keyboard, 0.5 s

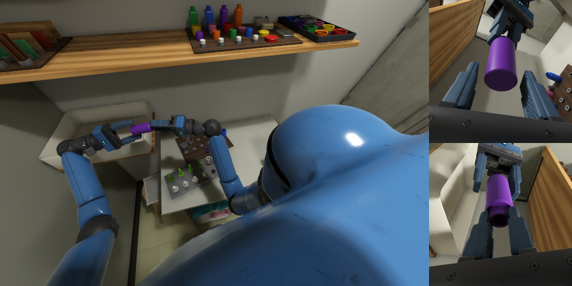R -232 407 401, -99 2 10, -5 -95 -30, 24. L -319 418 390, 92 -5 39, 14 97 -19, 58. Base. Head -38 52. Camera 1638, 0 79 61, 100 0 0

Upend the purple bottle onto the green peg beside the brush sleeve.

R> x8 L> d5 r1 w1 x24
